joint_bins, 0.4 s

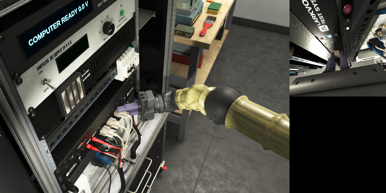R joints -24 92 -29 51 130 93 -45, 676 356 282, 6 100 0, 0 0 -100, 14. Torso joints 771. Camera 46 497 966, 68 -25 -69, -34 -94 0

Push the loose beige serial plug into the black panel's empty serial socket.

129 130 128 122 127 126 130 70 128
